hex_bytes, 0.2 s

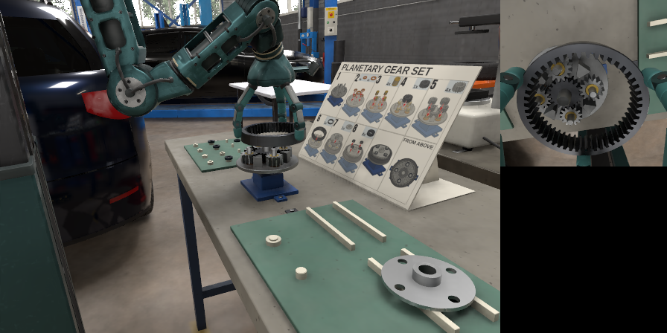R 41 173 752, 0 100 -1, -35 -1 -94, 134, tips 0 -76 154, 65 37 153, -65 38 153. Base. Camera 318, -2 32 95, 100 5 0

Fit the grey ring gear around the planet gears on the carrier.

72975489B800800800316800800800800800800800800800800800800
